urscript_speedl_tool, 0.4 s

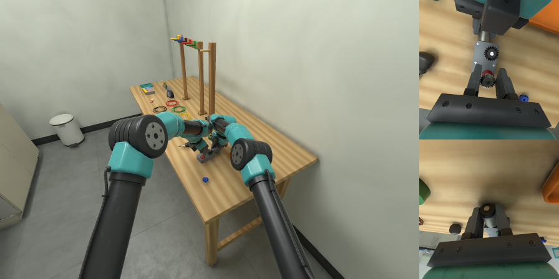R 37 691 793, -31 95 -2, 58 17 -80, 26. L -32 636 719, 34 91 25, 58 1 -81, 30. Camera 714, 0 62 79, 100 0 0

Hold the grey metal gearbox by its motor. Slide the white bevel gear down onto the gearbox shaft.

speedl(in_tool([0.000, 0.000, 0.000, 0.00, 0.00, 0.00]), a=5) # right
rq_move(255) # right
speedl(in_tool([0.000, 0.001, 0.004, 0.00, 0.00, 0.00]), a=5) # left
rq_move(255) # left
